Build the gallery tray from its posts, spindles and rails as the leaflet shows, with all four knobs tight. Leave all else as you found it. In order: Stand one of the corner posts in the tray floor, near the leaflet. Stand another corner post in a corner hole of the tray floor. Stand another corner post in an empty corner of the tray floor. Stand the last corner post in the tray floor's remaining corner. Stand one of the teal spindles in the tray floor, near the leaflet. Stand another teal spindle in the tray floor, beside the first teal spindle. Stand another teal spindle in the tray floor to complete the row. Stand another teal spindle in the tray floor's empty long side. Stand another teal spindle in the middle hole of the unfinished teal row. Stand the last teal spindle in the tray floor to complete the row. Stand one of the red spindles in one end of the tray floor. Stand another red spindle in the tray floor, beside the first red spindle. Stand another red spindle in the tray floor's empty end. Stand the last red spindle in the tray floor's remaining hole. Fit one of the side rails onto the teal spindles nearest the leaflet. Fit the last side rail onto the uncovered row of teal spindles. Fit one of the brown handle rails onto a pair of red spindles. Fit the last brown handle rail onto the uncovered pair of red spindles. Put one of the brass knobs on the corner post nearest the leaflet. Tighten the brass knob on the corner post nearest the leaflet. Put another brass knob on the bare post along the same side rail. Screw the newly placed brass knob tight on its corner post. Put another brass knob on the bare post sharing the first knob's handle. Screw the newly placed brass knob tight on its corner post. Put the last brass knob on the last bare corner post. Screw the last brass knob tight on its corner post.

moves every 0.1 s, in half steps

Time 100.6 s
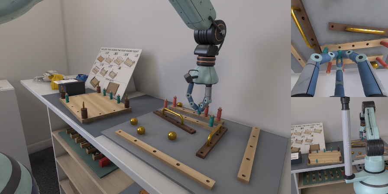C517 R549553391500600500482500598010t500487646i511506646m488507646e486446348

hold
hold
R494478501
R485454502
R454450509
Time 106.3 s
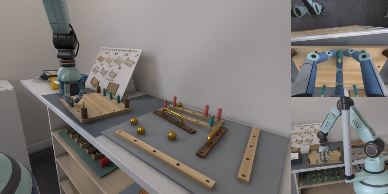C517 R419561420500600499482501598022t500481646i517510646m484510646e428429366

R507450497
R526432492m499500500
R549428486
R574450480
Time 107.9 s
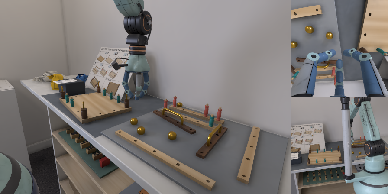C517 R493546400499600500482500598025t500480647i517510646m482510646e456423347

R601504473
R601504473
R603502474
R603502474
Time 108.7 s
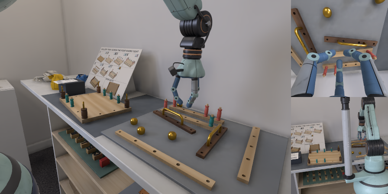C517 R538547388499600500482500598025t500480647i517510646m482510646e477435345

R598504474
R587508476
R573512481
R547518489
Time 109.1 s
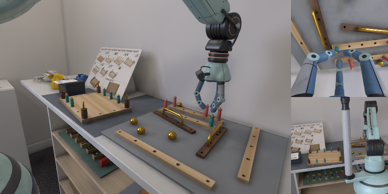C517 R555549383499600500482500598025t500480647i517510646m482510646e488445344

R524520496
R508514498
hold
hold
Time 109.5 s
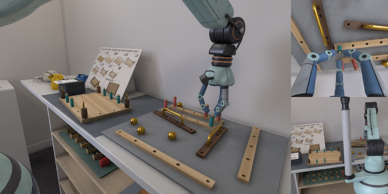C517 R558552382499600500482500598025t500480647i517510646m482510646e490448344

hold
hold
R500520500
R500538500
R500542500
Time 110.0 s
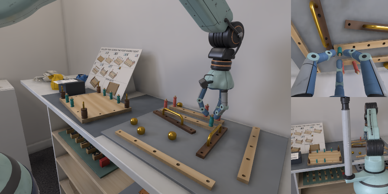C517 R558556382499600500482500598025t500480647i517510646m482510646e491450345

R500530500
R500518500
hold
hold
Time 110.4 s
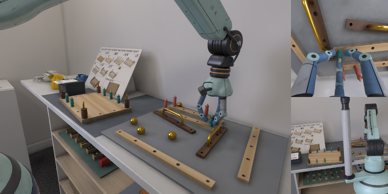C517 R558560382499600500482500598025t500480647i517510646m482510646e493452346

hold
Rt500505500i496498500m504498500
hold
Rt500505500m504498500
Rt500505500i496498500m504498500
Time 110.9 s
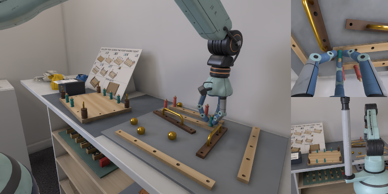C517 R558560382499600500482500598017t500485647i514508646m485508646e493452346

Rt500505500i496498500m504498500
Rt500505500i496498500m504498500
Rt500501499i499499499m501499499
R500498500t500505497i494496496m506496496
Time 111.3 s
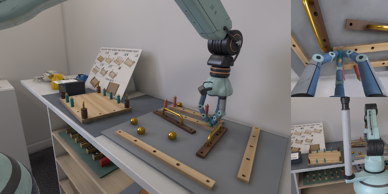C517 R558560382499600500482500598012t500488647i512508647m487507647e492452346

R500488500t500509495i489493493m511493493
R500472500t500511494i487492492m514492492
R500466500m513493493
R500470500
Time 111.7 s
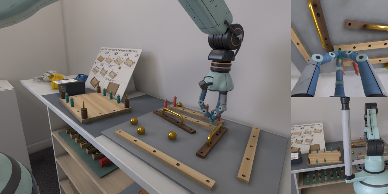C517 R558555382500600500482500598009t500489646i511507646m489507646e491449345

R500480500
hold
hold
hold
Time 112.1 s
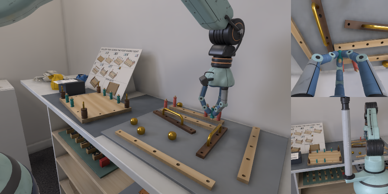C517 R558553382499600500482500598009t500489646i511507646m489507646e491448345

R494476501
R485454502
R455450508
R426460513
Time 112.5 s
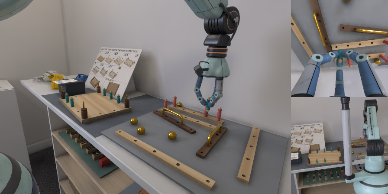C517 R551544384500600500482500598009t500489646i511507646m489507646e486442344

R408478516
R400496518
R400504518
R400504518
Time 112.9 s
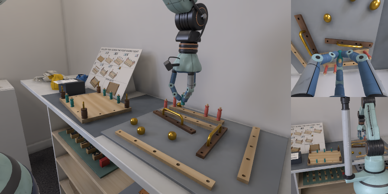C517 R529543388500600500482500598009t500489646i511507646m489507646e474431343

R400504518
R400504518
R400506518
R400506518
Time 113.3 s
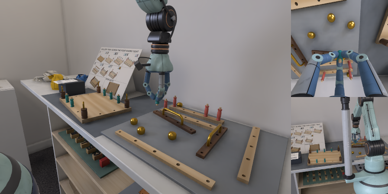C517 R507544392500600500482501598009t500489646i511507646m489507646e463424344

R400506518
R400504518
R400504518
R400506518i487494493m512492493
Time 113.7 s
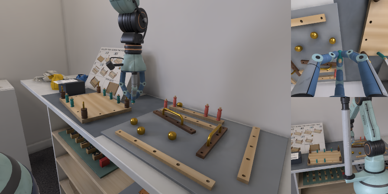C517 R485545396500600499482501598009t500489646i511507646m489507646e453420344

R401506519
R400506518
R400504518
R401504519
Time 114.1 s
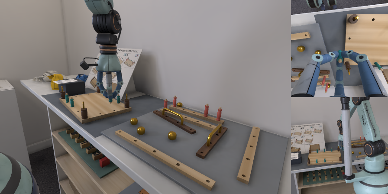C517 R463546400501600499482501598009t500489646i511507646m489507646e445418345

R400504518
R400506518
R401508519
R404514518
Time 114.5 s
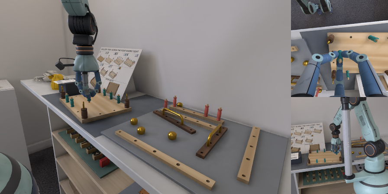C517 R441548405501600499482501598009t500489646i511507646m489507646e438418347

R422528515
R446538511
R472538506
R492530502
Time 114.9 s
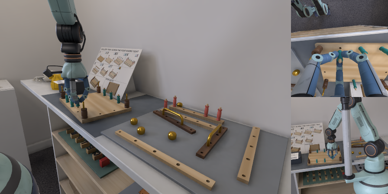C517 R431555407501600499482501598009t500489646i511507646m488507646e433421354

R498516499
hold
hold
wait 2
R499506502
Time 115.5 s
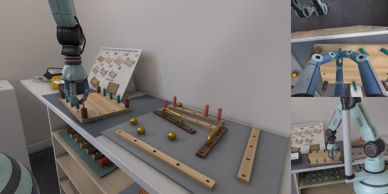C517 R431556406500600499482501598009t500489646i511507646m488507646e434422356

R497512501
R500514500
R500514500
R501514498
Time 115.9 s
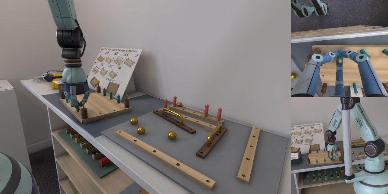C517 R431559406500600499482501598009t500489646i511507646m488507646e434423358

R498512499
R498506499
R500502500
hold
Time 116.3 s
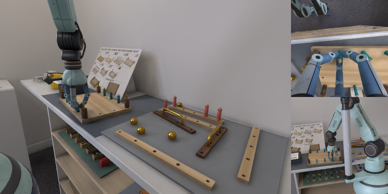C517 R431561406500600499482501598009t500489646i511507646m488507646e434424359

hold
Rt500507497i490495495m510495495
Rt500502499i497498499m503498499
R500500500t500499500i501501500m499500500
Rt500497500i503502500m497502500
Rt500495500i504503500m496503500
Rt500492500i506503500m494503500
Rt500494500i504502500m496502500
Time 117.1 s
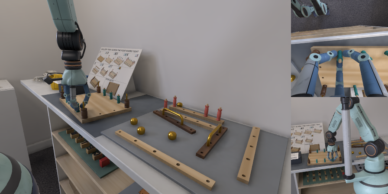C517 R431561406500600499482501598019t500483646i515510646m484509646e434424359

hold
R500496500
R503474499
R507448500i500500501
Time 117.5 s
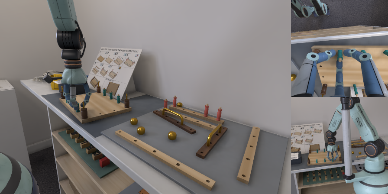C517 R431558406500600499482501598025t500480646i518511646m482510646e434423357

R529430502
R557428507
R584450509
R603478512
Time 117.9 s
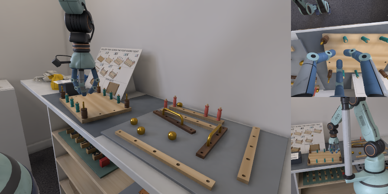C517 R442545407500600500482500598025t500480646i518511647m482510646e437418348

R608496515
R611502515
R611502515
R609502513
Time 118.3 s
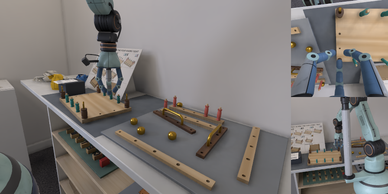C517 R466544410499600499482500598025t500480646i518511647m482510646e446421350

R609504513
R611504515
R609504513
R609504513
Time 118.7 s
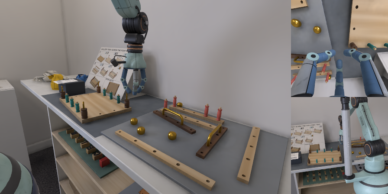C517 R490545413499600499482501598025t500480646i518511647m482510646e457427354

R609502513
R609502513
R596506512
R581512510
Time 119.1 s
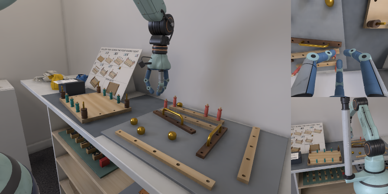C517 R511545415499600499482500598025t500480646i518511647m482510646e468436357

R552518507
R526520504
R510514504
R502506501
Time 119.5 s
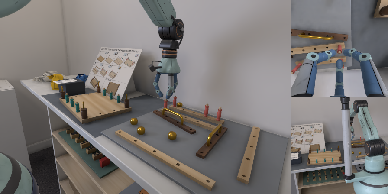C517 R521549416499600499482500598025t500480646i518511647m482510646e472442359

hold
hold
hold
R500514500
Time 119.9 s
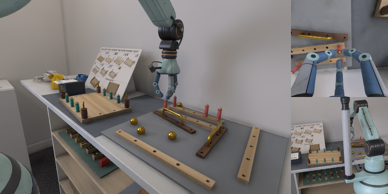C517 R521549416500600500482500598025t500480646i518511647m482510646e472442359

R500528500
R500534500
R500532500
R500528500
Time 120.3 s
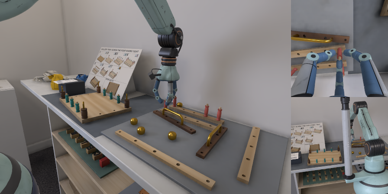C517 R521556416499600499482501598025t500480646i518511647m482510646e474445361

R502518501
R500510500
hold
hold
hold
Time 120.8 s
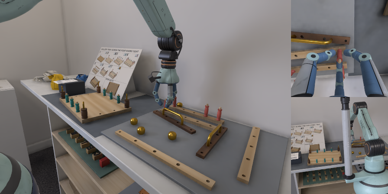C517 R521559416500600500482500598025t500480646i518511647m482510646e474446361

Rt500504501i495497500m503498501
hold
Rt500505500m504498500
Rt500506500i495497500m505497500
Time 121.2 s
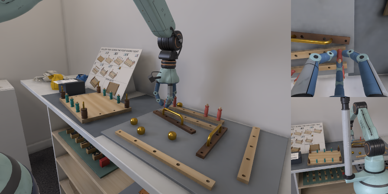C517 R521559416500600500482500598016t500484647i513508647m485508647e474446361

Rt500506500i495497500m505497500
Rt500505500i495497500m505498500
Rt500502498i497498498m503499498
Rt500506496i492495494m508496495
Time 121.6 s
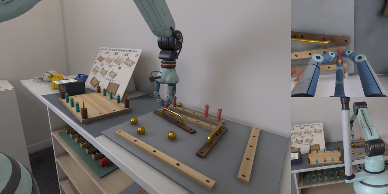C517 R521559416500600500482500598011t500487647i511507648m487507647e474446361

Rt500510494i487492491m513492492
Rt500511494i485491491m514492492
R500498500i486492492
R500496500
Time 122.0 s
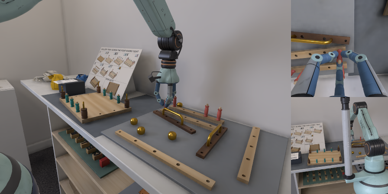C517 R521558416500600500482500598009t500488646i510506646m488507646e474446361

R500488500
R500472500m513492492
R500466500
R502470501
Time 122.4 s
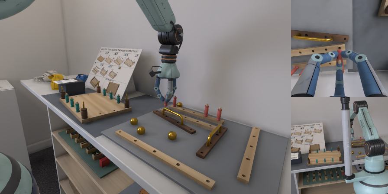C517 R521553416500600500482500598009t500488646i510506646m488507646e473443360

R500482500
R500492500
hold
hold
hold
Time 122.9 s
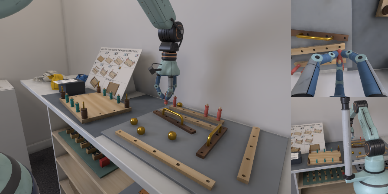C517 R521551416500600500482500598009t500488646i510506646m488507646e473442360

R487480506
R469462516500498500500
R440466529500496500500
R415480542499494502500
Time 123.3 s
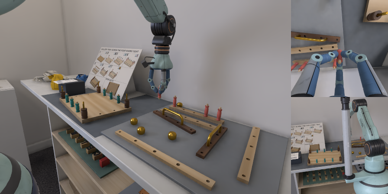C517 R512545421500600500480500598009t500488646i510506646m488507646e468439359

R404488549499492502500
R403492550500492500500
R404496549500494500500
R402498548500492500500
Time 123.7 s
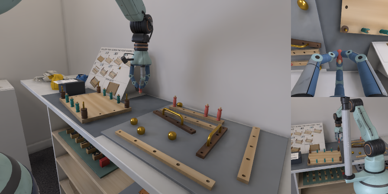C517 R490543432500600499475501597009t500488646i510506646m488507646e459437364

R401496549500492500500
R403494550501494503500
R404496549501494503500
R402496548502492501500
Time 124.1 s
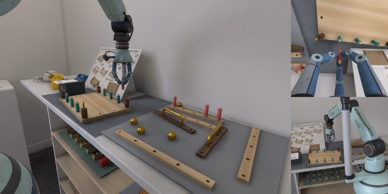C517 R469543443500600499469501595009t500488646i510506646m488507646e449437369

R402496548500492500500
R404496549500492500500t500510495i486493492m512491492
R403496550501492503500
R403494550501492503500
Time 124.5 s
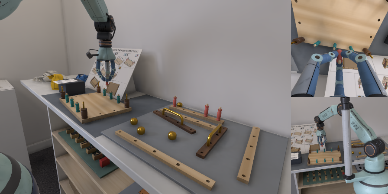C517 R450542453500600499464501593009t500488646i510506646m488506646e440441375

R402496548500494500500
R402498548500494500500
R407508548502492501500
R413524545502492501500
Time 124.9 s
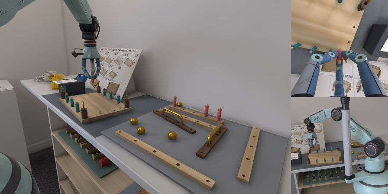C517 R427542465500600499459501591009t500488646i510506646m488506646e430449382

R438546532
R465562518
R488556509
R496538502502498501500
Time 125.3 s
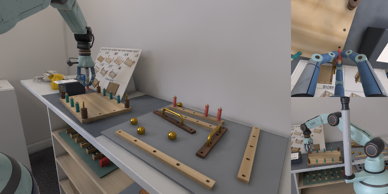C517 R420554469500600499458501591009t500488646i510506646m488506646e425459388

R500518500
hold
hold
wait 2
R500508500
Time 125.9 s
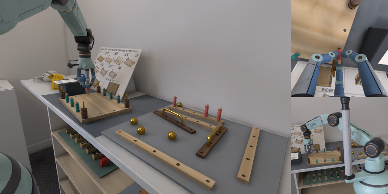C517 R420555469500600499457501590009t500488646i510506646m488506646e425459388

R500514500
R500516500
R500514500
R500514500
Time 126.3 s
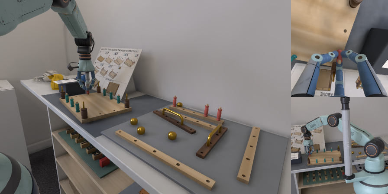C517 R420558469500600499457501590009t500488646i510506646m488506646e425461389

R501512498
R501508498
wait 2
Rt500505498i493496497m507496497
Rt500499500i499500500m501500500
R500500500t500498500i502501500m498501500
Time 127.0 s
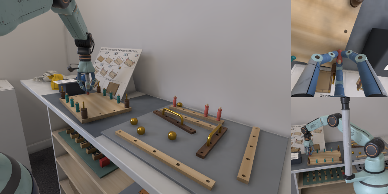C517 R420560468500600499457501590010t500487646i511506647m488507646e425461389

Rt500496500i504502500m496502500
Rt500494500i507504500m494503500
Rt500494500m495503500
Ri504502500m498502500
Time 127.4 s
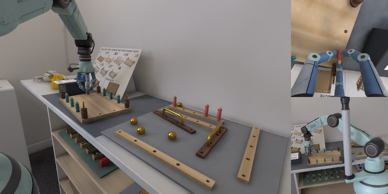C517 R420560468500600499457501590022t500481646i516510647m483509646e425461389

hold
R500486500
R503464499
R515442495500502500500
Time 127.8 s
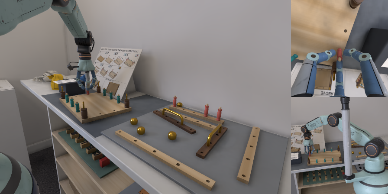C517 R420556468500600499457501590025t500480646i518510647m482510646e425459388

R535426489
R560434479500504500500
R582462471500506500500
R595486467498506499500
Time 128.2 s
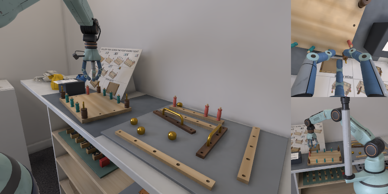C517 R432544464500600500460500592025t500480646i518510647m482510646e431449382

R600498468498506499500
R598502467499508502500
R599502465500508500500
R601504466498506499500
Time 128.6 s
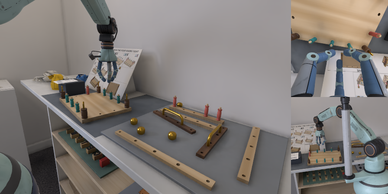C517 R454544457499600500465500594025t500480646i518510647m482510646e442445377

R598504467498506499500
R600504468500506500500
R600502468501506498500
R598502467499508497500
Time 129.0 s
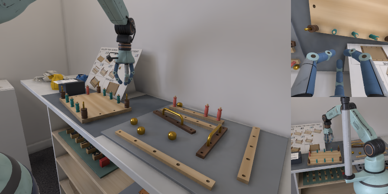C517 R476544449499600500469500595025t500480646i518510647m482510646e452444374

R599502465498508499500
R598502467500506500500
R600502468500506500500
R598504467500506500500
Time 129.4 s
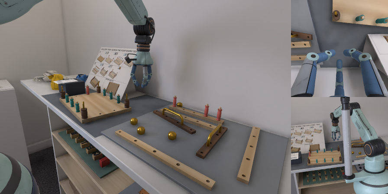C517 R498545442499600499474500597025t500480646i518510647m482510646e462446370

R599504465498506499500
R600502468499506497500
R597504468501508498500
R592506470
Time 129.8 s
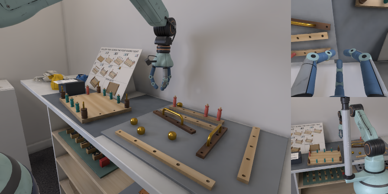C517 R519545434499600499479500598025t500480646i518510647m482510646e472451368

R581510472500506500500
R557514481
R532520489499502497500
R514518497
